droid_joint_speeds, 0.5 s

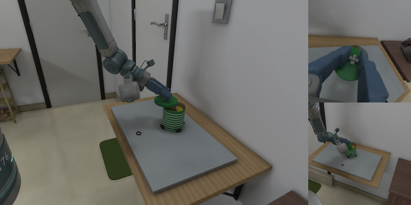R joints -21 51 104 -113 46 -34, 721 93 159, 76 -41 -51, -42 -90 10, 24. Torso joints 277. Camera 404 -504 477, 35 81 -46, 93 -37 4

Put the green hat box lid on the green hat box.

[0.11, 0.05, -0.11, -0.06, -0.06, -0.04, 0.83, 0.000]
